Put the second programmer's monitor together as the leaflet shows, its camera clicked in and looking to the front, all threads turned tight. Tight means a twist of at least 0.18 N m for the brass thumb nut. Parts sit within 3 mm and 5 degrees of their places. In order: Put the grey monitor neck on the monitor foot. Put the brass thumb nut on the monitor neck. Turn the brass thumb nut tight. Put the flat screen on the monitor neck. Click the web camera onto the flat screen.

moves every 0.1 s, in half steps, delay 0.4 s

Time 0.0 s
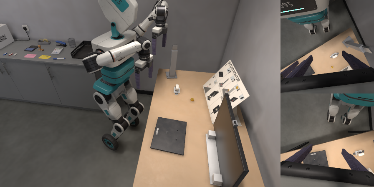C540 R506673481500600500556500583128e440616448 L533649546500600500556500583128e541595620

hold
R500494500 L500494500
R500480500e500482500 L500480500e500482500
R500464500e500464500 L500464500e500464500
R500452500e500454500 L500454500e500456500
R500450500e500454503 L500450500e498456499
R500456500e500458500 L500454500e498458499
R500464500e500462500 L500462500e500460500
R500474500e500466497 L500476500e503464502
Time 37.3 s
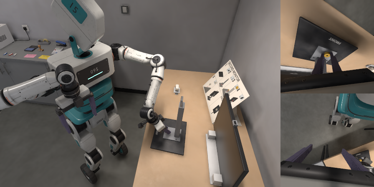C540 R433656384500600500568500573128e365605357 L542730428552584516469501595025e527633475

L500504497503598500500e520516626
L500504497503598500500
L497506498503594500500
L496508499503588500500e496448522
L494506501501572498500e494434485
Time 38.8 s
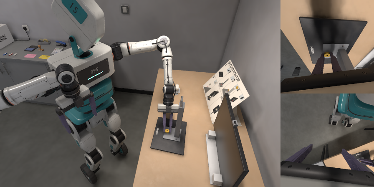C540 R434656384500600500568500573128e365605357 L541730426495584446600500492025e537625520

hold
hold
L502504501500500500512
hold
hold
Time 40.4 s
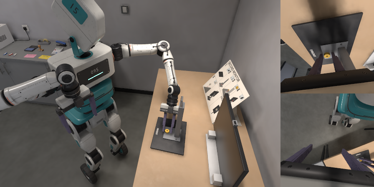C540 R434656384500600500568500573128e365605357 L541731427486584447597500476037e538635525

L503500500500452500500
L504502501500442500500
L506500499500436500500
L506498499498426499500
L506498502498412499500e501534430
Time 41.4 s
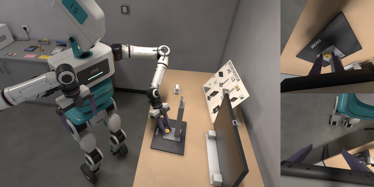C540 R434656384500600500568500573128e365605357 L542731427539584462571500571037e538642517

L498500506501400498500
L496498505500402500500
L496500505500402500500
L498500503500404497500e453514434
L498500503500408497500
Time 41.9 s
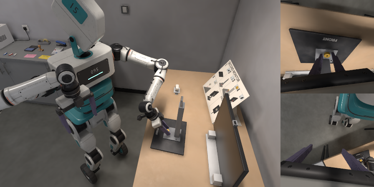C540 R434656384500600500568500573128e365605357 L543731428553584509484500599037e532651489

L498500503498422499500
L499502502500442500500
L502500501501464498463
L502498501500486497500
L503500500
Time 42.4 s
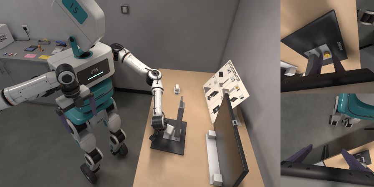C540 R434656384500600500568500573128e365605357 L542730429525584549411500546037e519656469

hold
hold
L500500500
L500500500500508500500
L501500498500522500500
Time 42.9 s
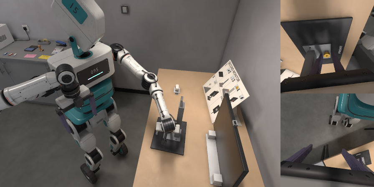C540 R434656384500600500568500573128e365605357 L541730430510584554402500518035e513657463

L503500500500544500500
L504500498499568502500e544492548
L505500496499584502500
L505500496500592500500
L505500496502596501500e546478565
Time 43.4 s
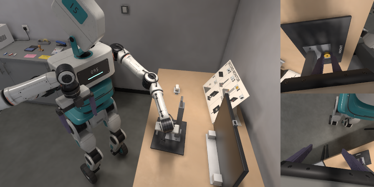C540 R434656384500600500568500573128e365605357 L542730430514584553403500526025e515657465

L504500495502596501500
L504500495502596501500
L502500494502598501500e537468584
L501500496502598501500
L501500496502596501500e525466599
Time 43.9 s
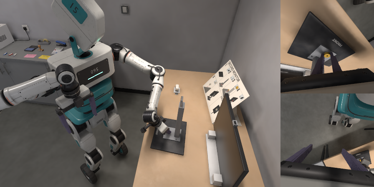C540 R434656384500600500568500573128e365605357 L542730429548584526451501587025e527654481

L500502497503596500500
L498502496503596500500e509466597
L497502498503594500500
L496502499503584500500e499462554
Re500498500 L494504501503576500500e499452522
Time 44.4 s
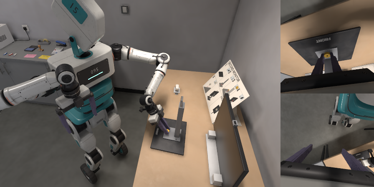C540 R434656384500600500568500573128e365605357 L543730427549584477541501591025e537646507

L496502502501564498500e499442494
L496502502501548498500
L499502502503536500500e500474487
L500502503503534500500
L500502503501534498500e501534516
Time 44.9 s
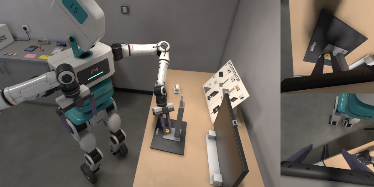C540 R434656384500600500568500573128e365605357 L541730426515584448596501529025e538635526

L499502502501534498500
Re500500500 L500502503501536498500e499544512
L499502502501536498500
L499500502498522499500
hold
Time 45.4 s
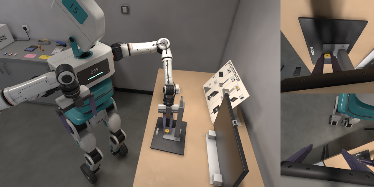C540 R434656384500600500568500573128e365605357 L541730426494584446599501490025e538632525

hold
hold
L500500503501500498511
hold
hold
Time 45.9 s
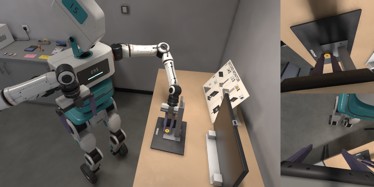C540 R434656384500600500568500573128e365605357 L541730426482583448594500467025e537639526

hold
L502500497500492500500
L504502498501476498500
L503502500501464498500
L503500500500460500500
L501500498500460500500
L500500500500458500500
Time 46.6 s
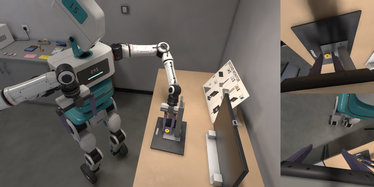C540 R434656384500600500568500573128e365605357 L541730427483584448595500469036e537639527

L502500501502458501500
L503500500502452501500
L504500501500444500500
L504500501498438499500
L506498499498428499500
